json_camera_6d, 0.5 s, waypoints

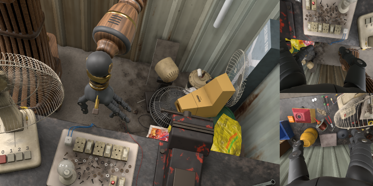R -673 -42 731, -13 47 87, 98 21 4, 126, tips 0 -75 145, 23 74 147, 0 74 147, -23 74 147. L -140 66 1113, -10 64 76, -99 -15 0, 72, tips 0 46 145, 23 -103 129, 0 -44 147, -23 -103 129. Camera 2109, 13 -47 -87
{"right": {"position": [-0.673, -0.042, 0.731], "rotation": [0.164, -0.858, 0.487, 0.978, 0.207, 0.035], "gripper": 0.126, "thumb": [0.000, -0.075, 0.145], "index": [0.023, 0.074, 0.147], "middle": [0.000, 0.074, 0.147], "ring": [-0.023, 0.074, 0.147]}, "left": {"position": [-0.140, 0.066, 1.113], "rotation": [-0.112, 0.752, -0.649, -0.988, -0.151, -0.004], "gripper": 0.072, "thumb": [0.000, 0.046, 0.145], "index": [0.023, -0.103, 0.129], "middle": [0.000, -0.044, 0.147], "ring": [-0.023, -0.103, 0.129]}}

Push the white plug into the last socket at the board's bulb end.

{"right": {"position": [-0.674, -0.042, 0.731], "rotation": [0.164, -0.858, 0.487, 0.978, 0.207, 0.035], "gripper": 0.126, "thumb": [0.000, -0.075, 0.145], "index": [0.023, 0.074, 0.147], "middle": [0.000, 0.074, 0.147], "ring": [-0.023, 0.074, 0.147]}, "left": {"position": [-0.233, 0.146, 1.209], "rotation": [-0.017, 0.442, -0.897, -0.989, -0.142, -0.051], "gripper": 0.073, "thumb": [0.000, 0.047, 0.145], "index": [0.023, -0.103, 0.129], "middle": [0.000, -0.045, 0.147], "ring": [-0.023, -0.103, 0.129]}}
